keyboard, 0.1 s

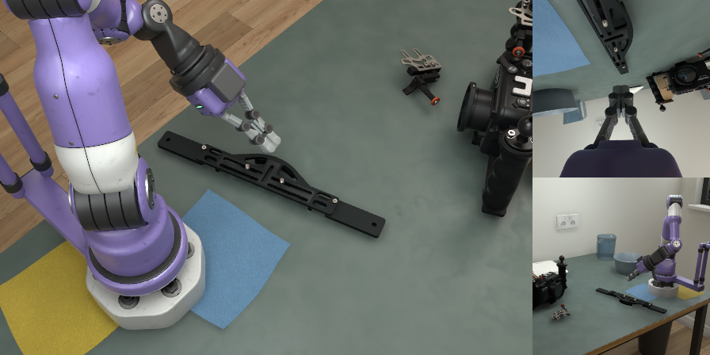R -12 600 461, 63 71 -30, 58 -17 80, 0. Camera 709, -2 83 56, 100 2 0

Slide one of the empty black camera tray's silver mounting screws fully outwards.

> a6 f13 w3 k3 q2 j1
